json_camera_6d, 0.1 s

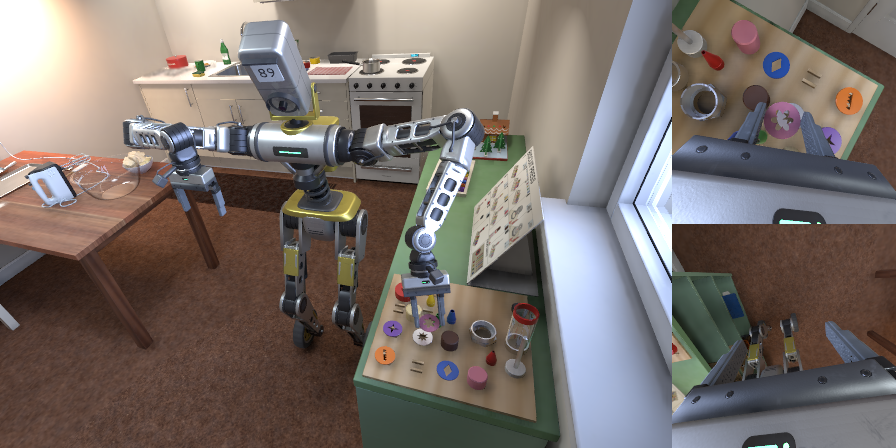R -367 -43 1014, 10 80 59, -94 -12 32, 110. L 233 241 911, 13 99 10, -98 12 13, 50. Base. Camera 831, -10 -80 -59
{"right": {"position": [-0.367, -0.043, 1.014], "rotation": [-0.330, 0.585, -0.741, -0.938, -0.120, 0.324], "gripper": 0.110}, "left": {"position": [0.233, 0.241, 0.911], "rotation": [-0.115, 0.118, -0.986, -0.984, 0.120, 0.129], "gripper": 0.050}, "base": [0.000, 0.000, 0.000]}

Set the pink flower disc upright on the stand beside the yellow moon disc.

{"right": {"position": [-0.367, -0.043, 1.014], "rotation": [-0.330, 0.584, -0.741, -0.938, -0.120, 0.324], "gripper": 0.110}, "left": {"position": [0.233, 0.241, 0.909], "rotation": [-0.114, 0.116, -0.987, -0.984, 0.123, 0.128], "gripper": 0.048}, "base": [0.000, 0.000, 0.000]}
